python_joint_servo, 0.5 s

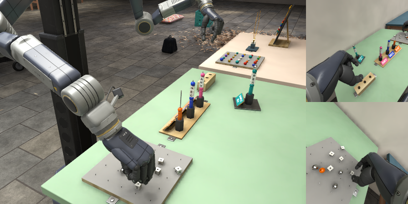R joints 67 55 -92 57 76 -35 -24, 554 -409 38, -1 1 -100, 98 17 -1, 11, tips 15 28 124, 15 65 126, 7 43 74, -10 40 66, -22 39 60. L joints 68 24 -35 95 62 -92 -30, 451 301 205, 1 -41 -91, -93 33 -15, 18, tips 15 -23 124, 15 -71 126, 6 -43 74, -10 -40 66, -21 -39 59. Torso joints 704. Base. Camera 824 -792 487, -45 76 -47, 86 51 0
right.servo_j([1.163, 0.956, -1.606, 0.987, 1.328, -0.616, -0.417])
right.gripper.move(0.011)
right.move_thumb(0.015, 0.028, 0.124)
right.move_index(0.015, 0.065, 0.126)
right.move_middle(0.007, 0.043, 0.074)
right.move_ring(-0.010, 0.040, 0.066)
right.move_little(-0.022, 0.039, 0.060)
left.servo_j([1.178, 0.419, -0.614, 1.653, 1.081, -1.602, -0.531])
left.gripper.move(0.018)
left.move_thumb(0.015, -0.023, 0.124)
left.move_index(0.015, -0.071, 0.126)
left.move_middle(0.006, -0.043, 0.074)
left.move_ring(-0.010, -0.040, 0.066)
left.move_little(-0.021, -0.039, 0.059)
torso.move(0.704)
base.move(0.000, 0.000, 0.000)

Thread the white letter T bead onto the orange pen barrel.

right.servo_j([1.131, 0.936, -1.499, 0.874, 1.534, -0.710, -0.623])
right.move_little(-0.021, 0.039, 0.060)
left.move_index(0.015, -0.070, 0.125)
left.move_little(-0.021, -0.039, 0.060)
